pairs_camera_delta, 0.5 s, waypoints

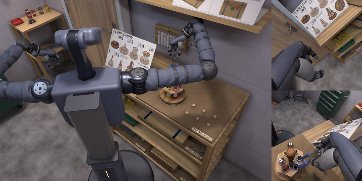R 232 -207 1214, 2 87 49, -96 -12 25, 10, tips 15 29 124, 15 62 125, 7 45 62, -10 43 56, -22 42 51. L -520 -165 1299, 9 71 70, -76 51 -41, 20, tips 15 -22 125, 15 -72 125, 6 -44 74, -10 -40 66, -21 -39 59. Base. Camera 1004, -9 -71 -70

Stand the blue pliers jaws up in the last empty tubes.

R: position x=-2 y=+5 z=-9 rotation rx=+0.0 ry=-1.4 rz=+0.1 grip=-10 thumb thumb_x=+3 thumb_y=+20 thumb_z=-6 index index_x=+3 index_y=-21 index_z=-8 middle middle_x=+0 middle_y=+0 middle_z=+0 ring ring_x=+0 ring_y=+0 ring_z=+0 little little_x=+1 little_y=+0 little_z=+0 | L: position x=+0 y=+0 z=+0 grip=-1 thumb thumb_x=+0 thumb_y=+0 thumb_z=+0 index index_x=+0 index_y=+0 index_z=+0 middle middle_x=+0 middle_y=+0 middle_z=+0 ring ring_x=+0 ring_y=+0 ring_z=+0 little little_x=+0 little_y=+0 little_z=+0 | base forward=+0 left=+0 turn_left=+0.0
